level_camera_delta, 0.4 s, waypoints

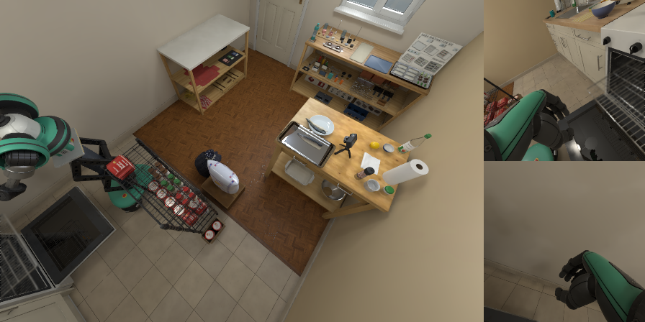R -1870 1148 456, -27 96 -10, -70 -12 71, 20, tips 15 30 124, 21 64 126, 4 65 126, -13 64 122, -28 67 109. L -1675 1151 126, -20 97 -15, -72 -4 69, 24, tips 15 -27 124, 21 -66 125, 4 -67 125, -13 -67 121, -28 -69 109. Base. Camera 2077, 2 90 43, 100 -2 0

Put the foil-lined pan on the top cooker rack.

R501499500499499500500 L501500500500500500500 B436472496
